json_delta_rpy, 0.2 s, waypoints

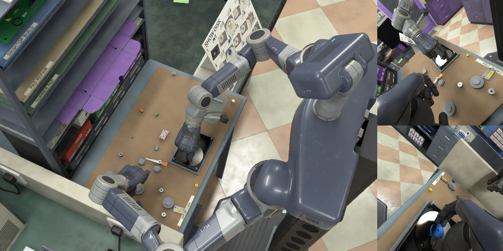R 376 20 918, 0 -1 -100, -8 100 -1, 25, tips 16 28 124, 24 67 125, 7 69 125, -10 43 56, -22 42 51. L 468 246 985, 0 0 -100, 18 98 0, 21, tips 17 -21 107, 17 -72 108, 6 -44 74, -10 -41 66, -22 -39 59. Base. Camera 129 654 2359, 18 -45 -88, -91 -42 3

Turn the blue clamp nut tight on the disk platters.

{"right": {"position": {"x": 0.8, "y": 0.5, "z": -3.5}, "rotation": {"roll": 0.2, "pitch": 0.1, "yaw": -34.2}, "grip": 0.11, "thumb": {"thumb_x": 1.8, "thumb_y": 9.0, "thumb_z": -2.1}, "index": {"index_x": -1.1, "index_y": -2.0, "index_z": -0.4}, "middle": {"middle_x": -0.4, "middle_y": -4.1, "middle_z": -0.5}, "ring": {"ring_x": 0.5, "ring_y": -1.5, "ring_z": 1.1}, "little": {"little_x": 0.8, "little_y": -0.7, "little_z": 0.6}}, "left": {"position": {"x": 1.2, "y": 0.6, "z": -0.7}, "rotation": {"roll": -0.1, "pitch": 0.0, "yaw": -0.5}, "thumb": {"thumb_x": 0.0, "thumb_y": -0.5, "thumb_z": 0.0}, "index": {"index_x": -0.4, "index_y": 0.0, "index_z": 0.0}, "middle": {"middle_x": 0.0, "middle_y": 0.0, "middle_z": -0.2}, "ring": {"ring_x": 0.0, "ring_y": -0.1, "ring_z": 0.1}, "little": {"little_x": 0.2, "little_y": 0.0, "little_z": 0.0}}, "base": {"forward": 0.3, "left": 0.3, "turn_left": 0.1}}
